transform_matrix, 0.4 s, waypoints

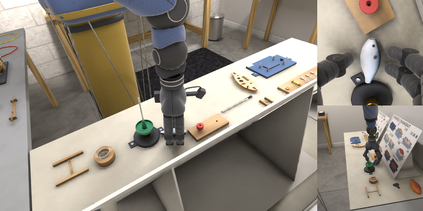R 694 0 24, 0 0 -100, 84 -54 0, 50, tips 0 -37 177, 15 35 178, -15 35 178. Base. Camera 1037 -197 484, -68 30 -66, 48 87 -10
matrix: 0.537 0.843 0.005 0.694 0.843 -0.537 -0.001 0.000 0.002 0.005 -1.000 0.024; gripper: 0.050; thumb: 0.000 -0.037 0.177; index: 0.015 0.035 0.178; middle: -0.015 0.035 0.178
base: 0.000 0.000 0.000

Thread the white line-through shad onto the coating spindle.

matrix: 0.538 0.843 0.005 0.695 0.843 -0.538 -0.001 0.000 0.001 0.005 -1.000 0.024; gripper: 0.046; thumb: 0.000 -0.033 0.176; index: 0.015 0.032 0.178; middle: -0.015 0.031 0.178
